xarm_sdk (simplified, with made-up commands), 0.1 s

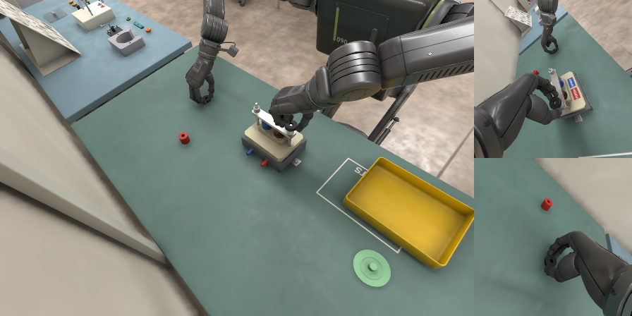R 472 -315 15, 0 0 -100, 100 -1 0, 21, tips 15 27 125, 24 63 125, 6 64 125, -11 43 56, -22 42 51. L 470 56 147, 0 0 -100, -14 99 0, 25, tips 15 -26 125, 24 -67 125, 5 -66 125, -10 -43 56, -22 -42 50. Base. Camera 795 286 606, -31 -47 -83, -71 69 -13
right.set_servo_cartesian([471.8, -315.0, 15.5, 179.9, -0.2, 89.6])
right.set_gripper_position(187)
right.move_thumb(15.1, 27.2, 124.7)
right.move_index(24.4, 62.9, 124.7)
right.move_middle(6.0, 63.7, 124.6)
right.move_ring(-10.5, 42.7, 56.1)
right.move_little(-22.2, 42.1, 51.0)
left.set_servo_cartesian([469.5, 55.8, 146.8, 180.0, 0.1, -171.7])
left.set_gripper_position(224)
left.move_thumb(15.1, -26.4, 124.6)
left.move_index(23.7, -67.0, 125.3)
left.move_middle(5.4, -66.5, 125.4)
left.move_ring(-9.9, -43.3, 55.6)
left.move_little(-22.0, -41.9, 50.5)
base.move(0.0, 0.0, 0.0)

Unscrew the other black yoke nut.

right.set_servo_cartesian([472.1, -314.9, 15.0, 179.9, -0.2, 89.6])
right.set_gripper_position(58)
right.move_thumb(16.4, 50.1, 117.7)
right.move_index(22.5, 53.1, 121.3)
right.move_middle(6.0, 51.2, 119.2)
right.move_ring(-10.7, 43.0, 56.0)
right.move_little(-21.7, 41.7, 51.0)
left.set_servo_cartesian([470.1, 57.0, 146.9, 179.9, 0.0, -186.7])
left.set_gripper_position(258)
left.move_thumb(15.3, -25.1, 124.5)
left.move_index(23.7, -70.0, 125.3)
left.move_middle(5.4, -67.7, 125.2)
left.move_ring(-10.0, -43.5, 55.5)
left.move_little(-21.2, -41.1, 51.2)
base.move(-0.1, 0.0, 0.0)
